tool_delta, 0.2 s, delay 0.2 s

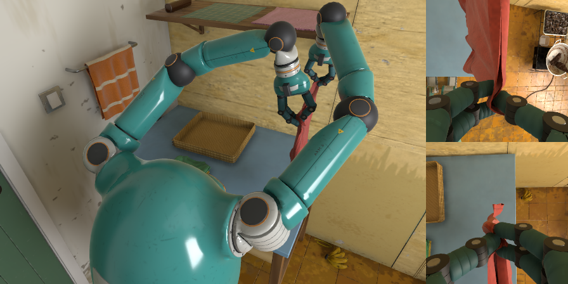R 338 429 898, 11 94 32, 89 5 -46, 0, tips 0 -5 142, 12 6 143, -12 6 144. L 221 434 670, 32 95 -1, 84 -29 -46, 0, tips 0 4 142, 12 -7 144, -12 -6 144. Base. Camera 1718, -2 60 80, 100 4 0

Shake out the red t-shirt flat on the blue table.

R503561499495504497500t500524484i500482490m500482490 L502562520492499498500t500476484i500520489m500519490 B500500500
